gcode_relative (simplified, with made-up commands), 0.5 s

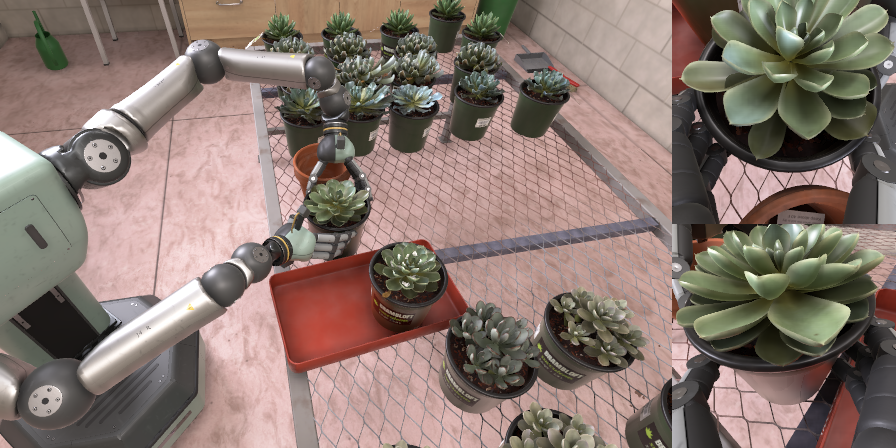R 477 475 106, 9 92 -37, 100 -10 -1, 109, tips 0 -66 146, 23 70 148, 0 61 147, -23 53 148. L 453 562 124, 43 -60 -67, -81 -59 0, 112, tips 0 67 148, 23 -78 145, 0 -62 147, -23 -49 149. Camera 816 -37 801, -35 57 -74, 84 55 3

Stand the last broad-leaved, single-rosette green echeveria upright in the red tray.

T1 G91 G1 X-0.8 Y2.8 Z-0.3 A0.0 B0.0 C0.0 S93.9
T2 G91 G1 X0.6 Y-2.6 Z0.3 A-0.2 B0.2 C-0.1 S94.0
T2 M100 (thumb) 0.0 -1.2 -0.5
T2 M100 (index) 0.0 2.7 0.0
T2 M100 (middle) 0.0 1.0 -0.1
T2 M100 (ring) 0.0 -1.1 0.1
